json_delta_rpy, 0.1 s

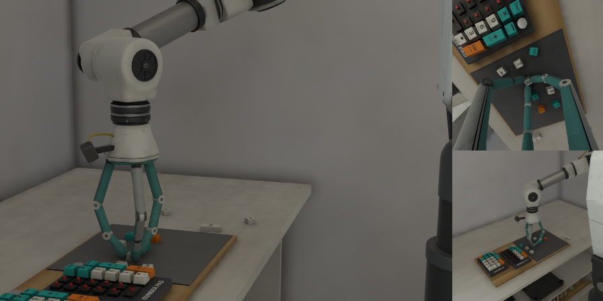R 492 -123 26, 0 0 -100, 52 -85 0, 15, tips 0 -13 199, 12 6 199, -12 8 199. Base. Camera 138 891 399, 20 -96 -20, -98 -20 1

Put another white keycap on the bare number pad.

{"arm": {"grip": 0.00}}
